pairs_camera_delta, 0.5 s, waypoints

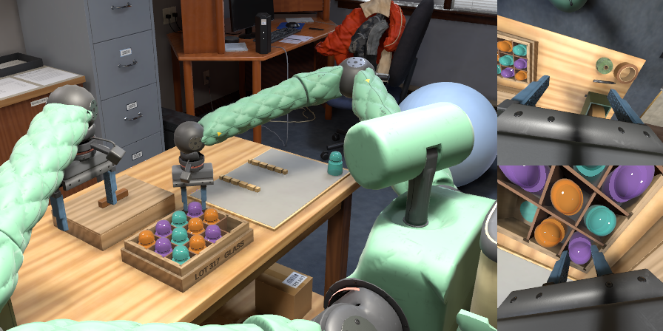R -153 112 1623, 1 90 44, -99 7 -11, 40. L -312 87 1114, 2 90 43, -58 36 -73, 110. Base. Camera 883, -2 -90 -43

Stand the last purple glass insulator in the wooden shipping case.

R: position x=+0 y=+1 z=+0 rotation rx=+0.0 ry=+0.2 rz=-0.4 grip=+16 | L: position x=-1 y=+0 z=+0 | base forward=+0 left=+1 turn_left=+0.0
